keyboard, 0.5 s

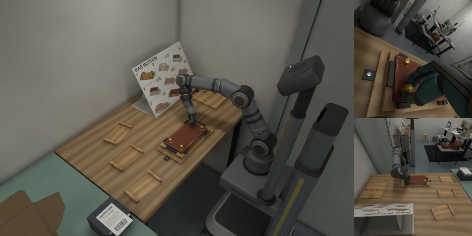R 83 948 1089, -1 100 0, 30 0 -96, 21, tips 12 23 105, 21 56 106, 5 56 105. Base. Camera 1006, 1 65 76, 100 -1 0

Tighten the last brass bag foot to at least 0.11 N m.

> e3 x21 thumb 0 4 0 index 0 -7 0 middle 0 -9 1
